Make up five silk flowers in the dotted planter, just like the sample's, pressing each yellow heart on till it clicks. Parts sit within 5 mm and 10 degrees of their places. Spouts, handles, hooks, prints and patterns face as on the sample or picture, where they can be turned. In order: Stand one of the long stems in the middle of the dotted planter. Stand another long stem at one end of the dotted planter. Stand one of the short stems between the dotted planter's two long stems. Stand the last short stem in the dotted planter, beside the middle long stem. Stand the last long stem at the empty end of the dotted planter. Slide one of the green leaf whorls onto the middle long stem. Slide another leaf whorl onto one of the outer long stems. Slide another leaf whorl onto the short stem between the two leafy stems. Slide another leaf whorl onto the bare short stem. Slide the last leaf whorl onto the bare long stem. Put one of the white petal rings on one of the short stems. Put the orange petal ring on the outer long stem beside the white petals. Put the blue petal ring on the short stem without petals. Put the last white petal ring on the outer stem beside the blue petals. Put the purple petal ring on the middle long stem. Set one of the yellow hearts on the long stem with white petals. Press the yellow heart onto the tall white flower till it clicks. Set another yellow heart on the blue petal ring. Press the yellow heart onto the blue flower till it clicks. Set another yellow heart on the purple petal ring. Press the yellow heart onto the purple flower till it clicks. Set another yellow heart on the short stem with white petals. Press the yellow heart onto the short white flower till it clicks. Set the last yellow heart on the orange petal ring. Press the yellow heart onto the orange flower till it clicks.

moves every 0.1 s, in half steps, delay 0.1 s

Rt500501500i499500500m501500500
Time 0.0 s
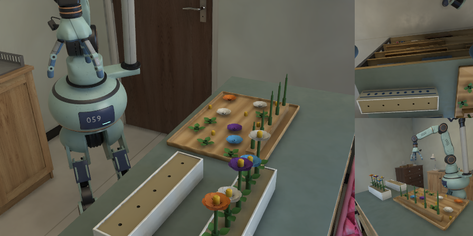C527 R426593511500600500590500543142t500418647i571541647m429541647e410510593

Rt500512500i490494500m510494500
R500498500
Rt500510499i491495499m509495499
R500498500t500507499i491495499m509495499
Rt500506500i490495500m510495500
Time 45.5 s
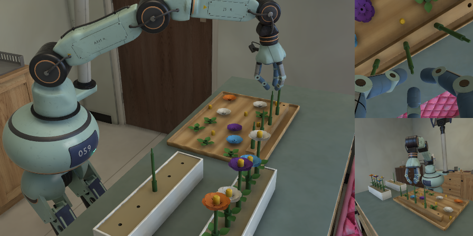C527 R576628550515599501599485502020t500482646i516509647m485509647e480564547

R500564500
R500558500
R500556500
R500550500
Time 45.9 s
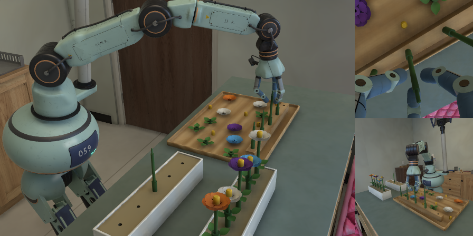C527 R576641550515599501599485502020t500482646i516509647m485509647e481567547

R500528500
R500510500
hold
Rt500505500i495497500m505497500
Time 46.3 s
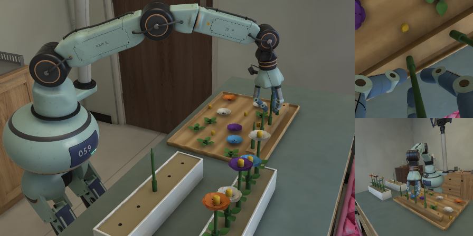C527 R576648550515599501599485502020t500482646i516509647m485509647e482569547

hold
Rt500505500i495497500m505497500
Rt500505500i495497499m504497499
Rt500502499i497498498m503498498
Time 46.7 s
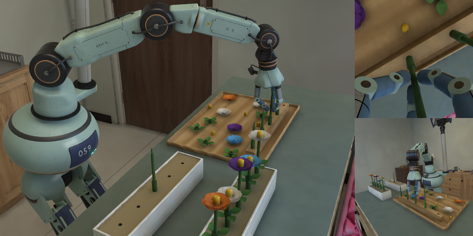C527 R576648550515599501599485502009t500487646i511506647m489506647e482569547

Rt500504498i494497497m506497497
R500496500
R500474500
R500446500
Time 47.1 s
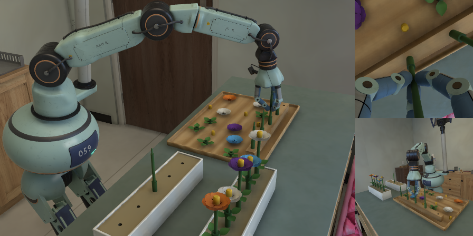C527 R576647550515599501599485502005t500489646i509505646m491505646e482568547

R500418500
R496404496
R484404482i496498498
R468414464
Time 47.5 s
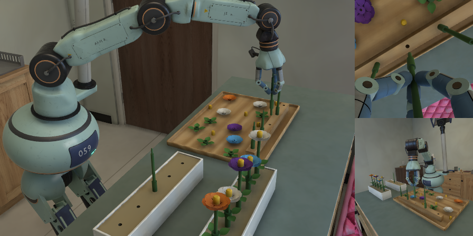C527 R576631550515599501599485502005t500489646i509505646m491505646e480564547

R449434445500500502500
R437454431
R433468423
R431476421498500502500
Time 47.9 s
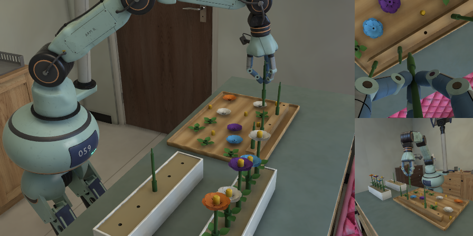C527 R564616536515599501599485502005t500489646i509505646m491505646e470547541

R429482421
R429488421
R429490421500502502500
R429492421
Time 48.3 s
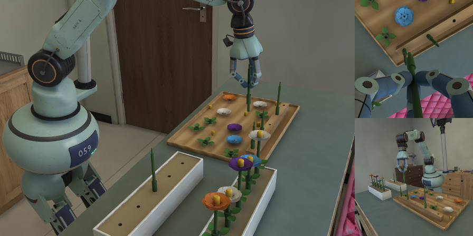C527 R549612519514599500599486502005t500489646i509505646m491505646e458534534

R429494421500500504500
R429498419
R429500419
R429500419
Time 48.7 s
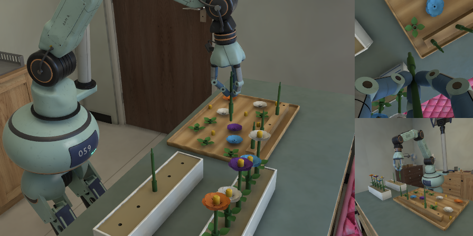C527 R533611501513599501599487501005t500489646i509505646m491505646e447526528

R429500421
R429502419498500502500i496497498m504497498
R431504421
R429508419
